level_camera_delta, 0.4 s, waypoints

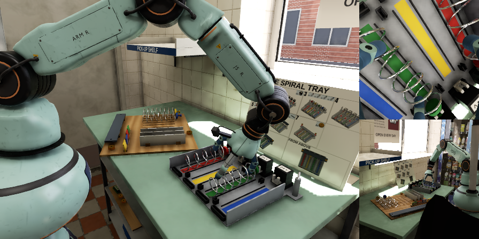R 146 381 609, -31 89 34, 57 -11 81, 118, tips 0 -56 147, 60 35 146, -65 38 146. Base. Camera 451, 0 35 94, 100 0 0

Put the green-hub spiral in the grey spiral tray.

R504483492500500500499t500500500i500500500m500500500 B500500500
